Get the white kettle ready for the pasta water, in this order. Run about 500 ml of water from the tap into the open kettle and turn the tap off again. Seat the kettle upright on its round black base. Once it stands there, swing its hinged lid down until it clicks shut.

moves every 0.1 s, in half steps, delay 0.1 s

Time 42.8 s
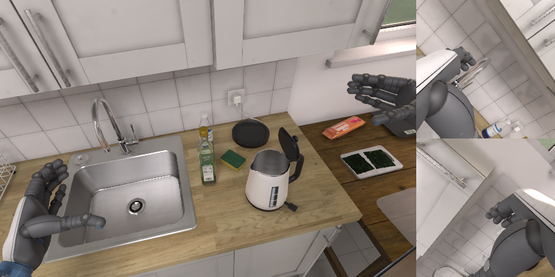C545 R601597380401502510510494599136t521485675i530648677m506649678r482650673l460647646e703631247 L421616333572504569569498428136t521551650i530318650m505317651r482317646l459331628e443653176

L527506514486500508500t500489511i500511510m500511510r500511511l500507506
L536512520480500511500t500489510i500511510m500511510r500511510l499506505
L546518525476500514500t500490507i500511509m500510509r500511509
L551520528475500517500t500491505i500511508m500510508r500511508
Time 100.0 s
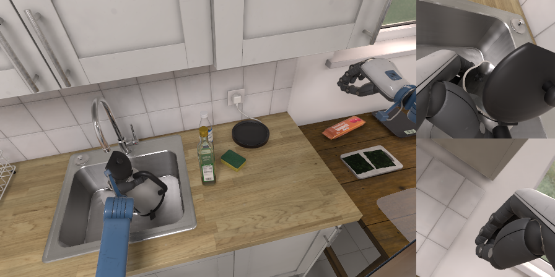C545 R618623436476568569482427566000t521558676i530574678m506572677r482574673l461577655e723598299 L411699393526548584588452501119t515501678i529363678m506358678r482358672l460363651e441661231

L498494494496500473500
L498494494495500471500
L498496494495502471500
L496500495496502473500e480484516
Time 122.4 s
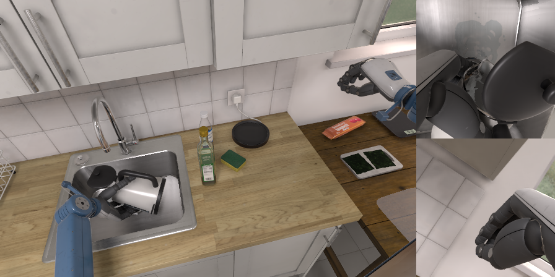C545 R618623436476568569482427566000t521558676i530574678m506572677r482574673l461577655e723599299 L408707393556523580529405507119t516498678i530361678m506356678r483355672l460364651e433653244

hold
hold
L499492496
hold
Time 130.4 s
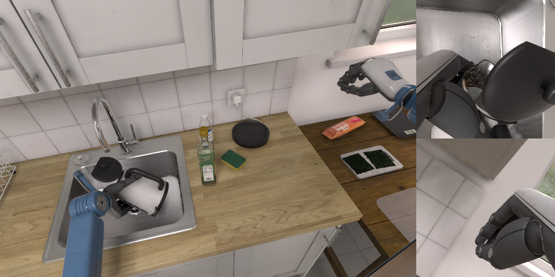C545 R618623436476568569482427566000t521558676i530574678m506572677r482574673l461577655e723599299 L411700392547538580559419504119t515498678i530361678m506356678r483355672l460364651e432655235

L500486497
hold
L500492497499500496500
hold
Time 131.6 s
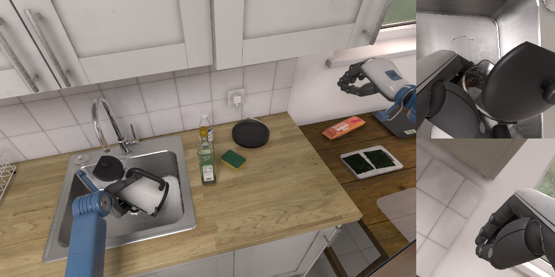C545 R618623436476568569482427566000t521558676i530574678m506572677r482574673l461577655e723599299 L412700392545539580561421503119t515498678i530361678m506356678r483355672l460364651e433655234

hold
hold
hold
hold
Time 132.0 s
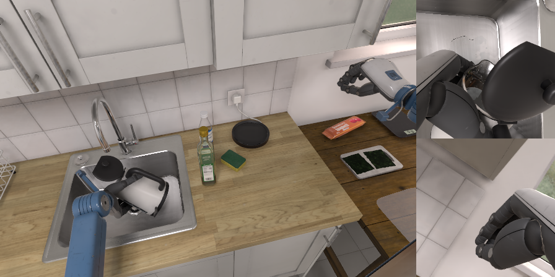C545 R618623436476568569482427566000t521558676i530574678m506572677r482574673l461577655e723599299 L412700392545539580561421503119t515498678i530361678m506356678r483355672l460364651e433655234

hold
L501492494499500498500
L502490490501500504500
L507490487502500512500
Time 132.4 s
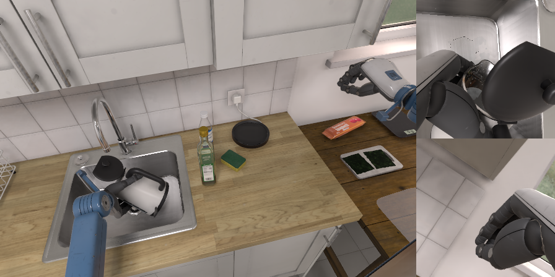C545 R618623436476568569482427566000t521558676i530574678m506572677r482574673l461577655e723599299 L412699392544539580563422503119t515498678i530361678m506356678r483355672l460364651e433655234

L511488481502502519500
L515486477503502526500
L517484476505502529500
L518486478507502531500e517514471
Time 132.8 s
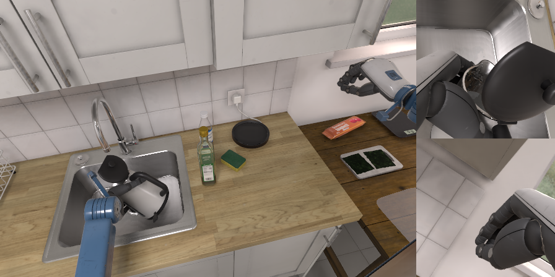C545 R618623436476568569482427566000t521558676i530574678m506572677r482574673l461577655e723599299 L414698388537545581577437500119t515498678i530361678m506356678r483356672l460364651e435657229

L517486476505502532500e520514474
L517486476505502532500e523516474
L518488478505502532500e527516476
L518488478505502532500e530518476
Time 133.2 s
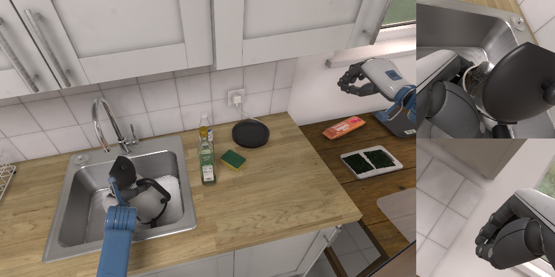C545 R618623436476568569482427566000t521558676i530574678m506572677r482574673l461577655e723598299 L417697384525551582592460496119t515499678i530361678m506356678r482356672l460364651e440661221

L520486476505502532500e531518478
L521476478505502532500e532518479
L526458484505500529500e533516486
L529426495505496522500e524510504
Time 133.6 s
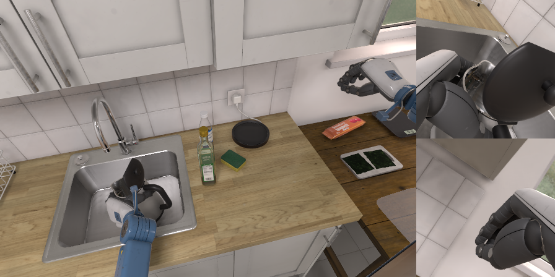C545 R618623436476568569482427566000t521558676i530574678m506572677r482574673l461577655e723599299 L420694380513553584599486494119t515499678i529362678m505357678r482356672l460364651e447665215

L534402504503494513500e512506521
L539390507501494504500e508504532
L546394499500494500500e509506534
L556402486500494497500e516508526
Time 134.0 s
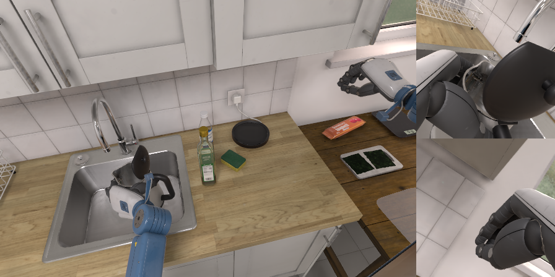C545 R619623437476568569482427566000t521558676i530574678m506572677r482574673l461577655e723598299 L428675381504552585600497498119t516500678i529362678m505357678r482357672l460364651e452667218

L567414472500494497500e524510517
L577424458499496498500e531512506
L583434453499498498500t505463501m501514500e534516501
L585446449500498497500e540516496
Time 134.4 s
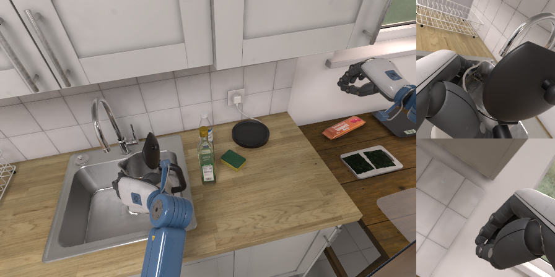C545 R618623436476568569482427566000t521558676i530574678m506572677r482574673l461577655e723598299 L442659375499552585600497503119t516500678i529362678m505358678r482357672l460364651e457670220

L589454448e543516493
L592460449e548516492
L595462449497500497500e549518497
L596468451e552516497
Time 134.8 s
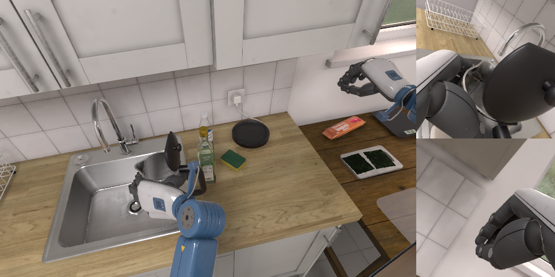C545 R619623436476568569482427566000t521558676i530574678m506572677r482574673l461577655e723598299 L461650365498552586600497504119t515500678i529363678m505358678r482357672l460364651e468673218

L600470455e554516497
L602474461500504497500e551512503
L606474469500506497500e521506519
L606474479497506497500e520508535
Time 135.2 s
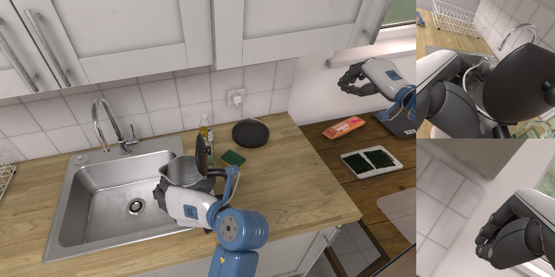C545 R619623436476568569482427566000t521558676i530574678m506572677r482574673l461577655e723598300 L483645356498552586600497504119t514500678i529363678m505358678r482357672l460364651e479676217

L605476490497508497500e544510539
L607480506497510497500e562510542
L606480520499510496500e564506551
L600482538499510496500e560502562
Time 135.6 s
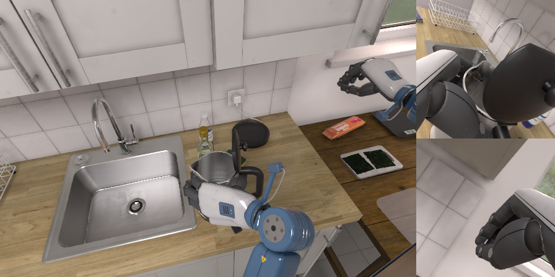C545 R618623436476568569482427566000t521558676i530574678m506572677r482574673l461577655e723598300 L505641356502552585600497500119t514500678i529363678m505358678r482357672l460364651e488677224

R499496496 L591482552499512498500
L581486568499512498500e543492579
L571488579499512496500e504484597
L559490586499514496500e471472613
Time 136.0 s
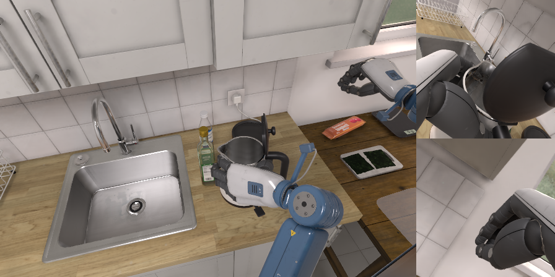C545 R619623436476568569482427566000t521558676i530574678m506572677r482574673l461577655e723598300 L524639369507552585600497494119t514500678i529363678m505358678r482357672l460364651e499676238

L552490589499514498500e448460624
L544494596499512498500e436448631
L538496598497512497500e433438631
L531500599497512497500e445438614
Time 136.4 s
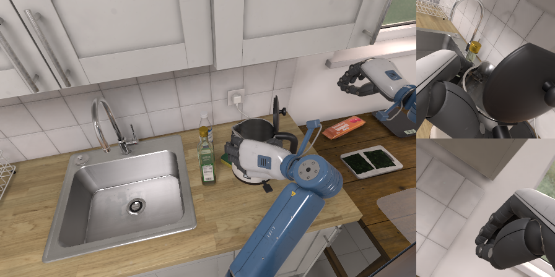C545 R618623437476568569482427566000t521558676i530574678m506572677r482574673l461577655e723598300 L535639390514551585599497486119t515500678i529363678m505358678r482357672l460364651e490668263

L525502598499514498500e452432606
L521504599499514498500e449420605
L516504600497512500500e449408605
L514508600496512498500e458400601
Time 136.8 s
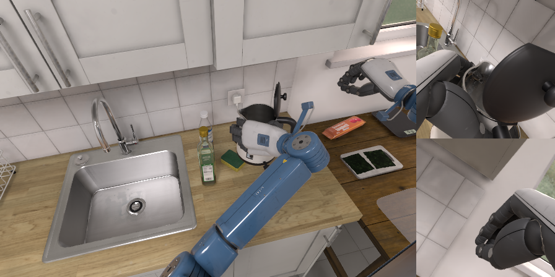C545 R619623436476568569482427566000t521558676i530574678m506572677r482574673l461577655e723598300 L541642413520551584598496478119t515500678i529363678m505358678r482357672l460364651e479654286

L509510601496512498500e466396594
L506512600499510498500e475394590
L505512599499510498500e487392585
L501514594497510500500e502398576
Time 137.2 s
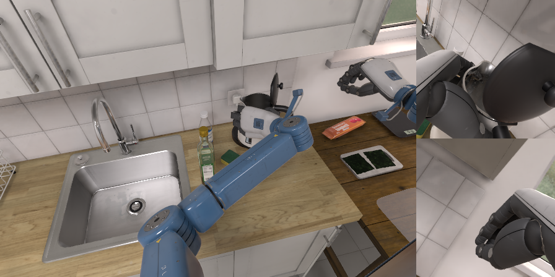C545 R618623437476568569482427566000t521558676i530574678m506572677r482574673l461577655e723598299 L544648436526550582596496472119t515500678i529363678m505358678r482357672l460364651e471634305

L496512588497510500500e520428556
L494510566e529462533
L494504541496504498500e528480521
L495496522
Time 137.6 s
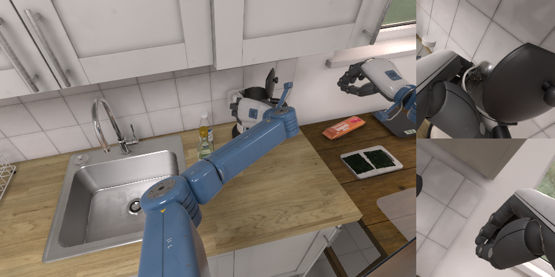C545 R618623437476568569482427566000t521558676i530574678m506572677r482574673l461577655e723598299 L545653454531551580594496466119t515500678i529363678m506358678r482357672l460364651e473619316

L494492512497502500500t508463501m500514500r500507501
hold
hold
hold
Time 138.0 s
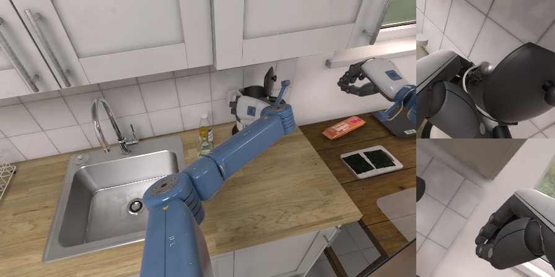C545 R618623436476568569482427566000t521558676i530574678m506572677r482574673l461577655e723598299 L545654457532551580593496465118t516500678i529363679m505358678r482358672l460364651e475618317

L496490495498498501500
Lt506463501i500520502
L498492494
L495494494500500500500
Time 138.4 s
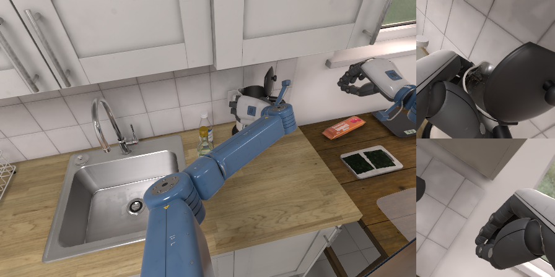C545 R619623437476568569482427566000t521558676i530574678m506572677r482574673l461577655e723598299 L544654457531552580594497466118t516500678i529364678m505358678r482358672l460364651e475618318

L491498495501500502500
L485502494501500502500
L488506494t505463501
L492506493500500500500
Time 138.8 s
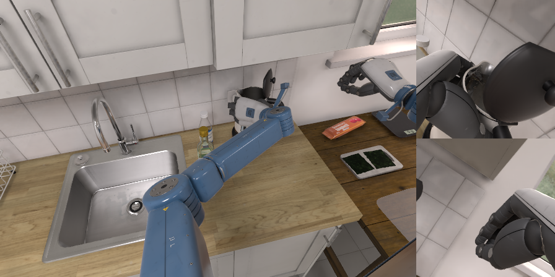C545 R618623437476568569482427566000t521558676i530574678m506572677r482574673l461577655e723598299 L542656457530551580594499465118t515501678i529364678m505359678r482358672l460364651e475619317

L498506494
L498506494
L501506494e512498506
L499506493e512498506
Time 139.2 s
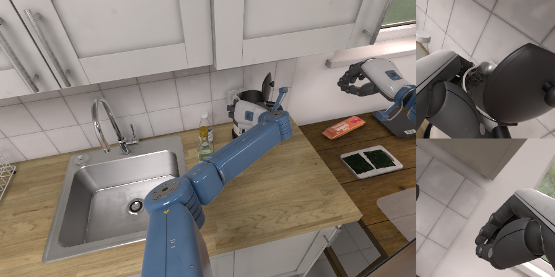C545 R618623437476568569482427566000t521558676i530574678m506572677r482574673l461577655e723598299 L542659457530551581594499465118t514501677i529364678m505359678r482358672l460364651e475620316

L498504494e513502503
L498506494e513502503
L498504494e511500504
L499500493e511498504
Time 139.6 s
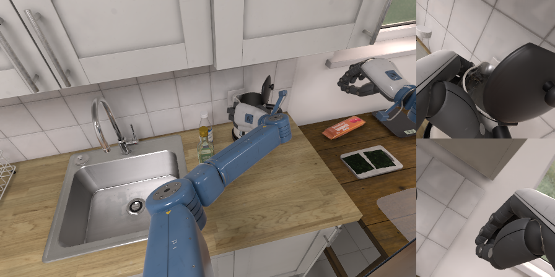C545 R618623436476568569482427566000t521558676i530574678m506572677r482574673l461577655e723598299 L542662457530551581594499465118t516501677i529364678m505359678r482358672l460364651e476621316

Le511498504
Lt503463501m501513500r501506501
hold
L499496496
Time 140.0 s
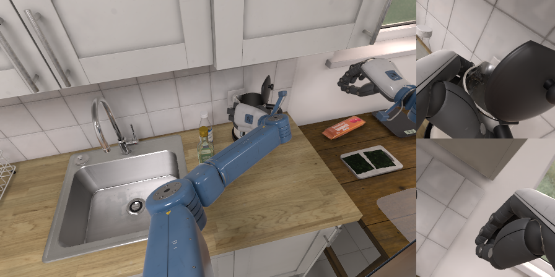C545 R618623436476568569482427566000t521558676i530574678m506572677r482574673l461577655e723598299 L542662457530551580594499465118t517500678i529364678m505359678r482358672l460364651e476621316

Lt501463501m501513501
L500500497501500502500t500481502i500509502m500507501r500503501
Lt501500500i500500501m499500500r499500500
L499498496t500501500i499500500m500499500r500499500l500499500
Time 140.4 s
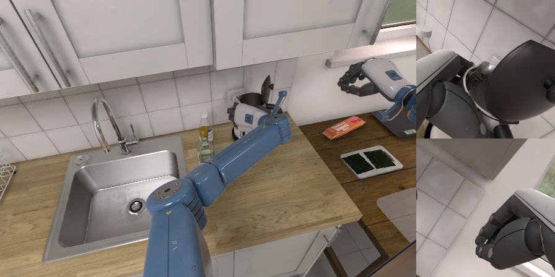C545 R618623436476568569482427566000t521558676i530574678m506572677r482574673l461577655e723598299 L542662457530551580594499465120t517501678i530362678m505358678r482358672l460364651e476621316

Li500501500
Lt499499501m500499500r500499500l500499500
Lt499499501i500500501m500499500r500498500l500499499
Lt500503500i500497501m500495500r500495500l500496498
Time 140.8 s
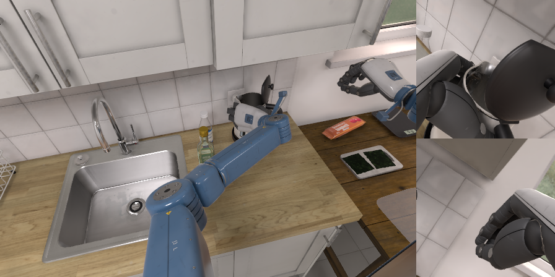C545 R618623436476568569482427566000t521558676i530574678m506572677r482574673l461577655e723598299 L542662457530551580594499465126t517506677i530360678m505356678r482356672l460363651e476621316

Lt502508498i500497500m500491499r500493500l500494497
Lt504512496i500492497m500490497r500491498l499491496
L501496494t505516493i500493496m500491495r500491496l499490495
R495496497501502502500 L499494486t505515492i500484492r500493496l500491495
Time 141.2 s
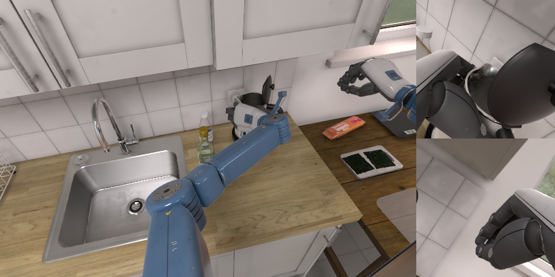C545 R618623436476568569482427566000t521558676i530574678m506572677r482574673l461577655e723598299 L542662457530551580594500465136t519517674i530353677m505346676r482347671l460357648e476621316

R485496497501502504500 L492488478t504512493i500490494m500498499l500490494
R466494499501500507500 L484480461t501501499i500489493l500494496
R443492505502498509500e484508554 L476472442t499495503i500499498l500496497e449504482
R428492509502496509500e480502568 L479472429502500499500t498495502i500501500e448506480
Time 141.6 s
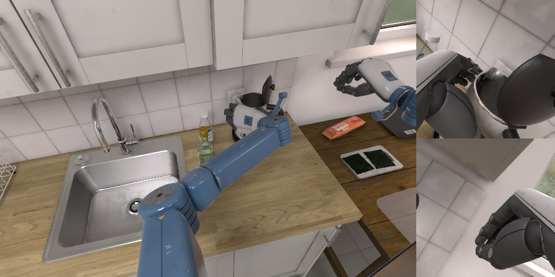C545 R614623437474567569486426566000t521558676i530574678m506572677r482574673l461577655e721600302 L540660450530552580594500466136t523528669i530341671m505343673r482342668l460348643e472622314

R429492511501492507500e485480574 L489478432502498499500t500497501i500503502e470524473
R436494513501488504500e485470571 L500486436500496500500t500499500e496544467
R438494512500486503500e483474565 L505488437500494500500e503540472
R438496506497482500500e482478558 L510492436502492499500e505528481
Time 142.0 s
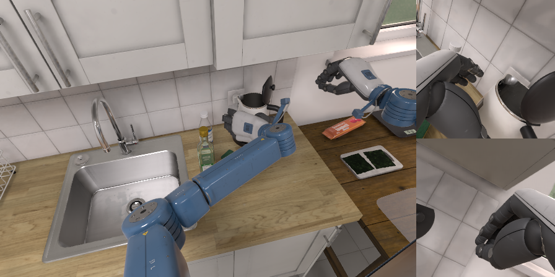C545 R598622440467565568485425564000t521558676i530574678m506572677r482574673l461577655e718598316 L538656436528552581595499468136t522524670i530343672m505343673r482342668l461348643e464628307

R438496503497480497500e481494549 L511494437502490499500e509522485
R436498500499478496500e477514539 L514496435502490499500e513522487
R433498497498474494500e475516536 L515494426502488499500e522538477
R432500496494472492500e477508539 L513492417502484499500e540564457
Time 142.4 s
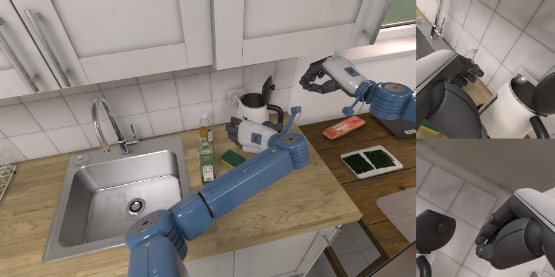C545 R584623442459567562474427563000t521558676i530574678m506572677r482574673l461577655e714596327 L540655422522551583597499475136t522524670i530343672m505343673r482342668l461348643e464633303

R440500492494470492500 L508490408500494500500e527574437
R454502491495472491500 L502490403500508500500e484552436
R468502490497478493500e490478526 L495488401502520499500e442524441
R481500492497486497500e493494513 L493488403503528500500e419508444
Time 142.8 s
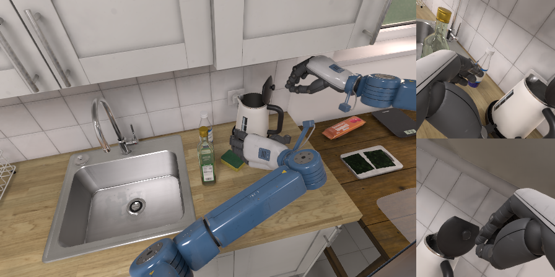C545 R573624441454573550457432559000t521558676i530574678m506572677r482574673l461577655e710592335 L542653403522551583597499475136t522524670i530343672m505343674r482342668l461348643e466646291

R491500495499492498500e495500507 L492490411501530502500e417498448
L493490424501528502500e425492455
L495492443500520500500e444492466
R502498496 L497494461500514500500
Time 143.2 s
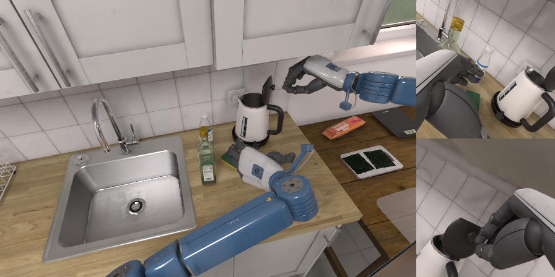C545 R571625440452574547453433558000t521558676i530574678m506572677r482574673l461577655e709591337 L541651385537551577590500457136t522524670i530343672m505343674r482342668l461348643e449646280

L498496481
hold
L500498497
hold
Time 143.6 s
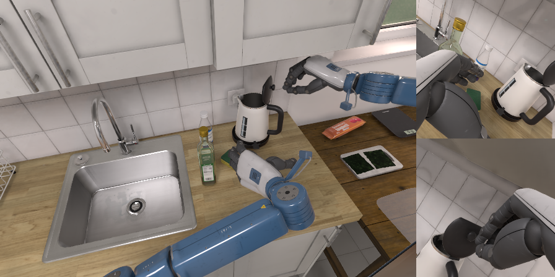C545 R571625440452574547453433558000t521558676i530574678m506572677r482574673l461577655e710591337 L541651381541551576588500453136t522524670i530343672m505343674r482342668l461348643e444646276

hold
R495496497
R489498499
R478500505
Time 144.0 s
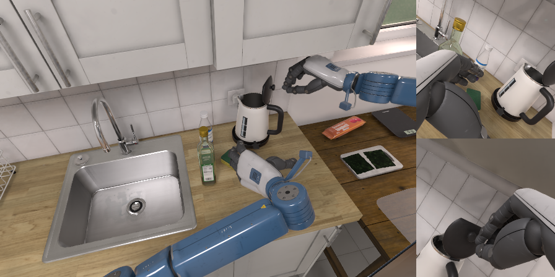C545 R571625440452574547453433557000t521558676i530574678m506572677r482574673l461577655e709591337 L541651381541551576588500453136t522524670i530343672m505343674r482342668l461348643e444646276

R468502508
R462500510
R460496511 L497498497
R462494513
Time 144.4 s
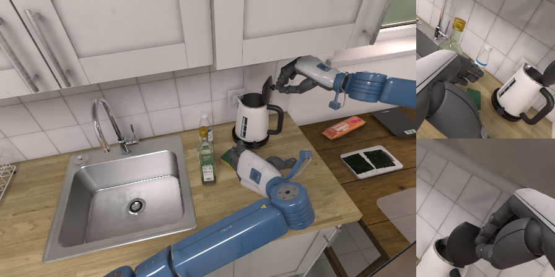C545 R564626443452574547453433558000t521558676i530574678m506572677r482574673l461577655e704596341 L541651381541551576588500453136t522524670i530343672m505343674r482342668l461348643e444646276

R461494516
R457496520
R452502523
R448510524
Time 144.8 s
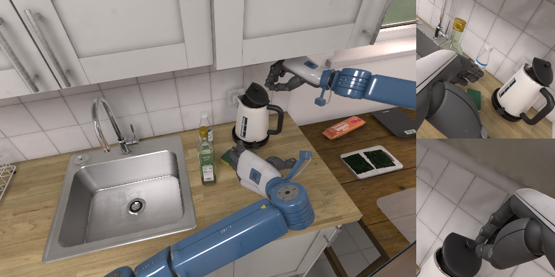C545 R555626448452574547453433558000t521558676i530574678m506572677r482574673l461577655e697602348 L541651381541551576588500453136t522524670i530343672m505343674r482342668l461348643e444646276

R448516524
R452520520
R460522517
R470522514
